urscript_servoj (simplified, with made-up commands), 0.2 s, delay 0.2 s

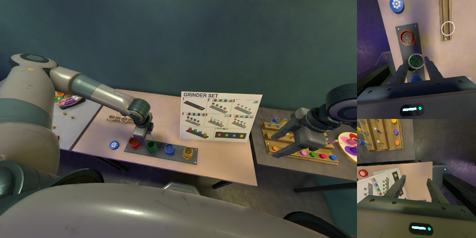R joints 93 75 -94 141 -91 88 -12, 383 -352 1052, 0 0 -100, -98 21 0, 74. L joints 86 46 -118 137 -116 78 5, 389 240 903, 1 11 -99, 100 -1 1, 55. Torso joints 803. Base. Head 10 55. Camera 126 11 1517, 56 10 -82, 17 -98 0
right: servoj([1.6163, 1.3084, -1.6469, 2.4587, -1.5888, 1.5416, -0.2079])
right: rq_move(107)
left: servoj([1.5039, 0.8095, -2.0649, 2.3921, -2.0168, 1.3542, 0.0850])
left: rq_move(146)
set_torso([0.803])
set_base([0.000, 0.000, 0.0000])
set_head([0.1745, 0.9591])

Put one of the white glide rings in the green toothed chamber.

right: servoj([1.6165, 1.3094, -1.6467, 2.4599, -1.5886, 1.5411, -0.2077])
left: servoj([1.4554, 0.7023, -2.0732, 2.4137, -2.0482, 1.4050, 0.2222])
left: rq_move(156)
set_base([0.000, 0.000, -0.0002])
